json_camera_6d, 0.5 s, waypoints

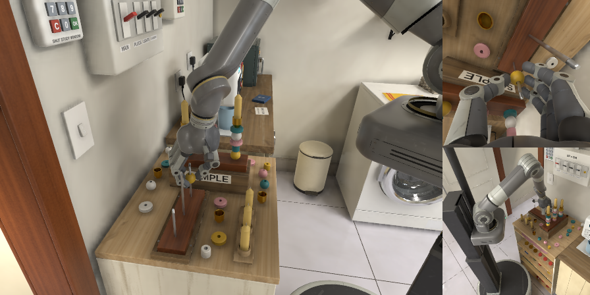R -86 77 796, -21 79 58, -94 0 -34, 26, tips 0 -23 175, 30 20 177, 0 26 178, -30 20 177. Base. Camera 564, 2 -87 -48
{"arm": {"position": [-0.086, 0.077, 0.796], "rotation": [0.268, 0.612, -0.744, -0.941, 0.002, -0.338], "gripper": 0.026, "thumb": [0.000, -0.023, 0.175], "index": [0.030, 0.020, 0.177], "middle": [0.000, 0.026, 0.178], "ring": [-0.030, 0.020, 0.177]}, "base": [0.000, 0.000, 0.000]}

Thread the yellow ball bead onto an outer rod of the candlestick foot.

{"arm": {"position": [-0.087, 0.120, 0.820], "rotation": [0.269, 0.614, -0.742, -0.940, -0.001, -0.341], "gripper": 0.011, "thumb": [0.000, -0.017, 0.173], "index": [0.030, 0.020, 0.177], "middle": [0.000, 0.016, 0.175], "ring": [-0.030, 0.021, 0.177]}, "base": [0.000, 0.000, 0.000]}
